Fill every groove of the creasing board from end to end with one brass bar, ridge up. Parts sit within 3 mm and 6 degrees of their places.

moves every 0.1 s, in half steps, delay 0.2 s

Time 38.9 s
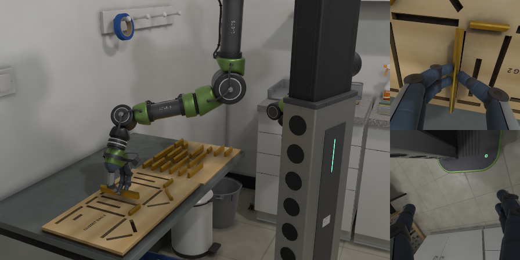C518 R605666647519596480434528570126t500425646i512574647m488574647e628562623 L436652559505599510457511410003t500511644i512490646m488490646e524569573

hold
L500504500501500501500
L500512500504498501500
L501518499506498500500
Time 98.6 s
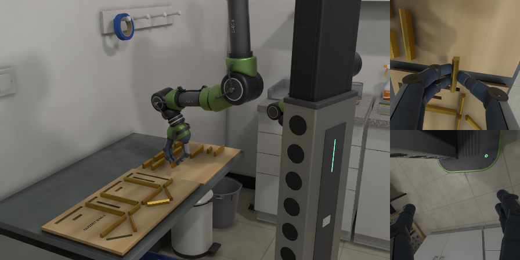C518 R606666648519596480434528570126t500425646i512574647m488574647e628562623 L475649610488599507589514457003t500509644i512489646m488489646e534568566

L374498399
L373500398497500500500
L373500398496500496500
L373498398494500492500
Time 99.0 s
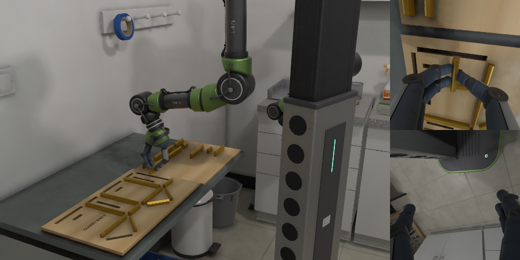C518 R605666648519596480434528570126t500425646i512574647m488574647e628562623 L455649595486599508589516457003t500509644i512489646m488489646e527569572

L373498398
L373498398494500494500
L374498397
L378500401
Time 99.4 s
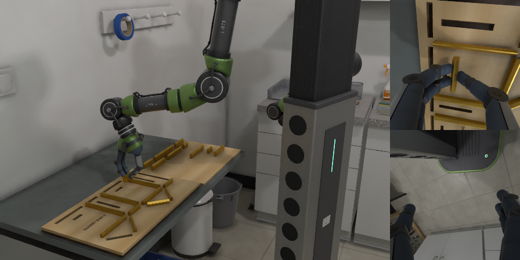C518 R605666648519596480434528570126t500425646i512574647m488574647e628562623 L435649579490599506589511457003t500509644i512489646m488489646e507568575

L393504412
L411510428t500476486i500523489m500523488
L438512449
L463510469
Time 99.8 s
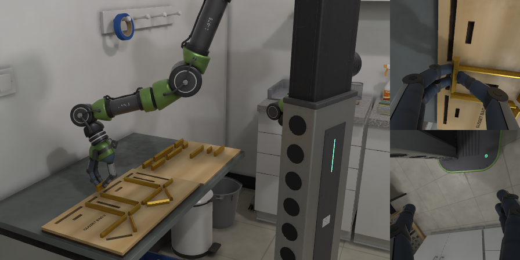C518 R605666647519596480434528570126t500425646i512574647m488574647e628562623 L416650564491599505590510457003t500509644i512489646m488489646e486561572

L484504484
hold
L501498499
hold
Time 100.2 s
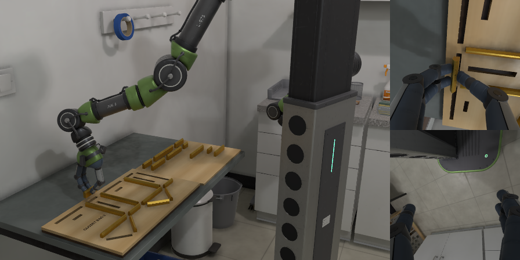C518 R605666647519596480434528570126t500425646i512574647m488574647e628562623 L412652560491599505589510457003t500510644i512489646m488489646e479558570

hold
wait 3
L504496501
hold
hold
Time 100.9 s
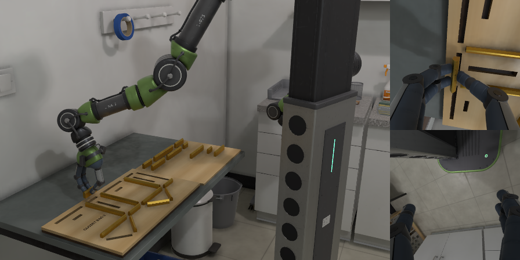C518 R605666647519596480434528570126t500425646i512574647m488574647e628562623 L411652560491599504589510457003t500510644i512489646m488489646e479558570

hold
L504504499501500501500
L504510499501500504500
L507516499503502506500
L506520500
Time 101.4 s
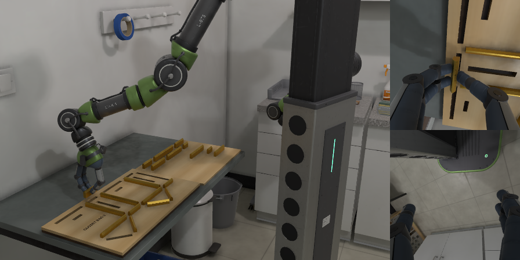C518 R605666647519596480434528570126t500425646i512574647m488574647e628562623 L412652560490599505589511457003t500510644i512489646m488489646e479558570

L506520500
L503518500
L503514500
L501510499
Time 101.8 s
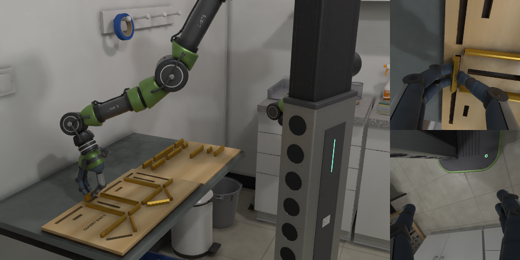C518 R605666647519596480434528570126t500425646i512574647m488574647e628562623 L412656560488599506589513456003t500510644i512489646m488489646e479558570

hold
Lt500477487i500523488m500524487
hold
hold
